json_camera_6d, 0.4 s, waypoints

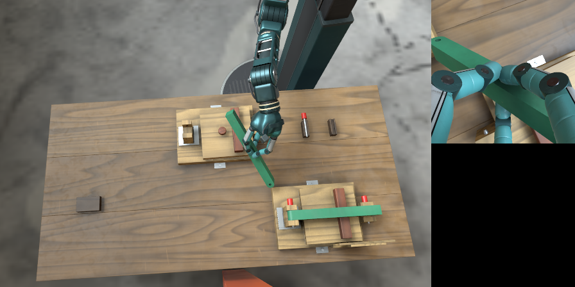R 117 26 1102, -30 74 60, -70 -60 40, 20, tips 0 -10 153, 4 2 150, -35 20 155. Base. Camera 1221, -1 -30 -95
{"arm": {"position": [0.117, 0.026, 1.102], "rotation": [-0.651, 0.300, -0.697, -0.698, -0.597, 0.395], "gripper": 0.020, "thumb": [0.000, -0.010, 0.153], "index": [0.004, 0.002, 0.150], "middle": [-0.035, 0.020, 0.155]}, "base": [0.000, 0.000, 0.000]}

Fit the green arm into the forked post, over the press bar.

{"arm": {"position": [0.103, 0.030, 1.098], "rotation": [-0.114, 0.425, -0.898, -0.847, -0.514, -0.135], "gripper": 0.005, "thumb": [0.000, -0.008, 0.153], "index": [-0.002, -0.001, 0.147], "middle": [-0.028, 0.017, 0.153]}, "base": [0.000, 0.000, 0.001]}
